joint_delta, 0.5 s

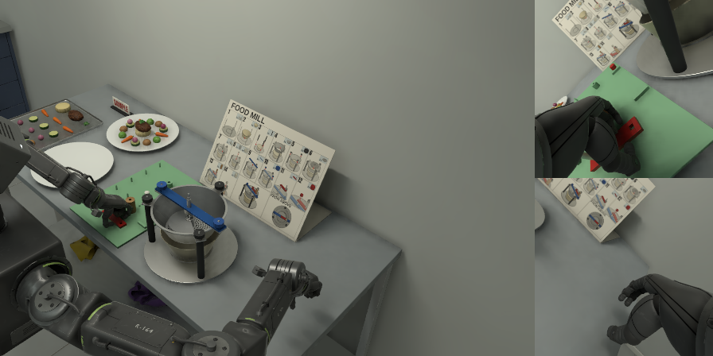R joints 114 78 -124 99 81 -43 20, 534 -418 89, 0 0 -100, 100 9 0, 40, tips 13 13 104, 20 65 105, 5 66 105, -8 34 55, -18 33 50. L joints 94 62 -120 133 32 -62 89, 438 198 9, 0 -1 -100, -100 5 0, 21, tips 14 -16 90, 14 -62 91, 5 -37 63, -8 -34 55, -18 -33 50. Torso joints 721. Base. Camera -152 -850 1063, 62 50 -60, 66 -75 5

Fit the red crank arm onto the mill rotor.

R500499500499501500500501t500500500i500500500m500500500r500500500l500500500 L492497499494491504504498t500497500i500502500m500500500r500500500l500500500 B500500500
